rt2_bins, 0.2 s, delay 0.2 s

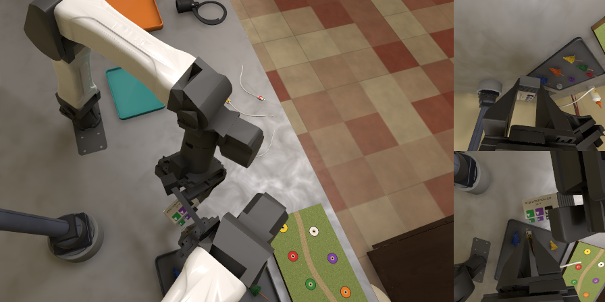R 220 -89 137, -14 28 -95, 88 47 1, 10. L 270 -8 117, -33 -33 -88, 46 -87 15, 36. Camera 209 -220 733, 20 40 -89, 94 -33 7

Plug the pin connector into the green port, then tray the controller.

0 117 139 128 127 143 130 255 117 137 126 124 141 131 168
